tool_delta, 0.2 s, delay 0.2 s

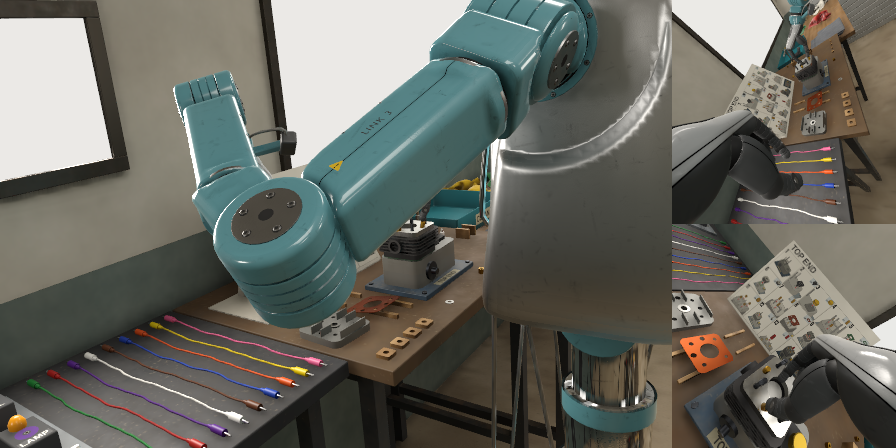R 133 332 1227, 0 100 0, -92 0 39, 15, tips 14 26 124, 15 67 126, 7 43 74. L -127 224 779, 0 100 0, -5 0 -100, 15, tips 15 -26 124, 16 -67 126, 7 -43 74. Base. Camera 498, -3 26 96, 99 10 0

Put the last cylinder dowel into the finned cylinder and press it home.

R498501487500500500498t501503500i499500500m500500500 L499498500500500500501t500500500i500500500m500500499 B500500500
